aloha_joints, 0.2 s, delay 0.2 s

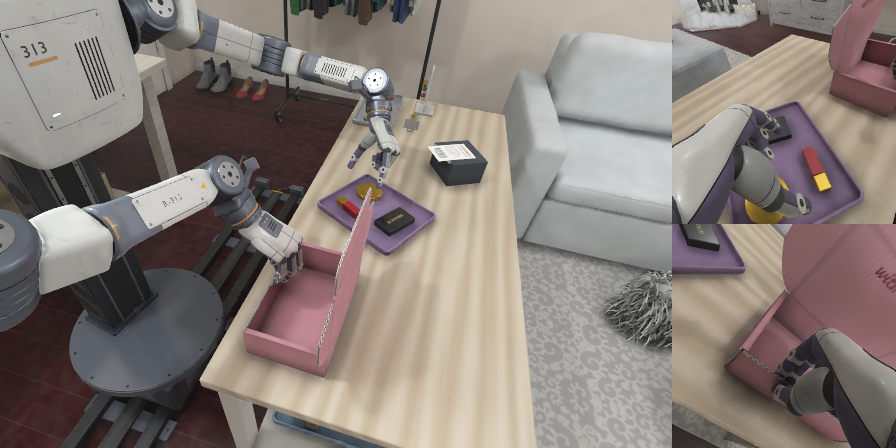R joints 79 19 -105 106 36 -72 89, 503 30 59, 0 0 -100, 98 22 0, 0, tips 15 39 124, 21 53 125, 4 52 125, -13 51 122, -28 50 109. L joints 29 60 -27 81 105 -65 -18, 539 358 97, -22 -48 -85, -91 41 0, 60, tips 15 4 124, 16 -97 125, 6 -44 74, -10 -40 66, -22 -39 59. Torso joints 626. Base. Camera 786 -385 638, -29 68 -68, 90 44 6
[0.500, 1.049, -0.468, 1.410, 1.830, -1.141, -0.306, 0.62, 0.015, 0.004, 0.124, 0.016, -0.097, 0.125, 0.006, -0.044, 0.074, -0.010, -0.040, 0.066, -0.022, -0.039, 0.059, 1.379, 0.327, -1.832, 1.857, 0.630, -1.249, 1.562, 0.00, 0.015, 0.039, 0.124, 0.021, 0.053, 0.125, 0.004, 0.052, 0.125, -0.013, 0.051, 0.122, -0.028, 0.050, 0.109, 0.626, 0.000, 0.000, 0.000]

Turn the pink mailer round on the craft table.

[0.499, 1.049, -0.467, 1.409, 1.831, -1.141, -0.306, 0.62, 0.015, 0.004, 0.124, 0.016, -0.098, 0.125, 0.006, -0.044, 0.074, -0.010, -0.040, 0.066, -0.022, -0.039, 0.060, 1.375, 0.309, -1.826, 1.846, 0.630, -1.284, 1.583, 0.02, 0.015, 0.037, 0.124, 0.021, 0.056, 0.125, 0.004, 0.055, 0.125, -0.013, 0.054, 0.122, -0.028, 0.053, 0.109, 0.626, 0.000, 0.000, 0.000]
